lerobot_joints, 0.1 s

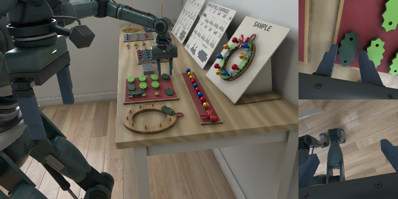R joints 114 79 -87 136 -67 105 -120, 281 -289 1044, 0 0 -100, 0 -100 0, 110. L joints 89 77 -106 94 88 -74 -62, 420 459 836, 0 1 -100, -99 -17 0, 39. Torso joints 360. Base. Camera 503 -670 1253, -13 89 -43, 99 11 -7
{"right_j1.pos": 114.3, "right_j2.pos": 79.0, "right_j3.pos": -87.2, "right_j4.pos": 136.0, "right_j5.pos": -67.1, "right_j6.pos": 104.7, "right_j7.pos": -119.9, "right_grip.pos": 100, "left_j1.pos": 89.3, "left_j2.pos": 76.8, "left_j3.pos": -105.6, "left_j4.pos": 94.3, "left_j5.pos": 88.3, "left_j6.pos": -73.9, "left_j7.pos": -62.4, "left_grip.pos": 35, "t1.pos": 360.0, "forward.pos": 0.0, "left.pos": 0.0, "turn_left.pos": 0.0}

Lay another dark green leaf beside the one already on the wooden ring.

{"right_j1.pos": 114.3, "right_j2.pos": 79.0, "right_j3.pos": -87.2, "right_j4.pos": 136.0, "right_j5.pos": -67.1, "right_j6.pos": 104.7, "right_j7.pos": -119.9, "right_grip.pos": 100, "left_j1.pos": 89.9, "left_j2.pos": 76.6, "left_j3.pos": -107.4, "left_j4.pos": 94.0, "left_j5.pos": 88.3, "left_j6.pos": -72.3, "left_j7.pos": -62.4, "left_grip.pos": 35, "t1.pos": 360.1, "forward.pos": -0.2, "left.pos": 0.0, "turn_left.pos": 0.0}
